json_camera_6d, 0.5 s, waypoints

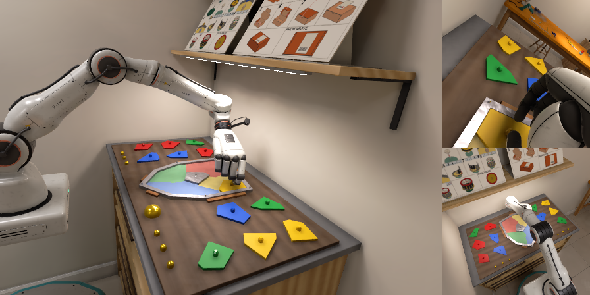R 39 129 974, -7 95 29, 31 30 -90, 8, tips 24 45 154, 26 86 156, 9 63 91, -14 60 81, -31 58 73. Base. Camera 482, 9 -94 -33
{"arm": {"position": [0.039, 0.129, 0.974], "rotation": [0.947, -0.027, 0.321, 0.314, 0.301, -0.900], "gripper": 0.008, "thumb": [0.024, 0.045, 0.154], "index": [0.026, 0.086, 0.156], "middle": [0.009, 0.063, 0.091], "ring": [-0.014, 0.060, 0.081], "little": [-0.031, 0.058, 0.073]}, "base": [0.000, 0.000, 0.000]}

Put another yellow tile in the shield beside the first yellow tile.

{"arm": {"position": [0.062, 0.152, 0.882], "rotation": [0.984, 0.028, 0.176, 0.159, 0.301, -0.940], "gripper": 0.014, "thumb": [0.024, 0.042, 0.154], "index": [0.025, 0.091, 0.156], "middle": [0.009, 0.063, 0.103], "ring": [-0.014, 0.058, 0.092], "little": [-0.030, 0.056, 0.082]}, "base": [0.000, 0.000, 0.000]}
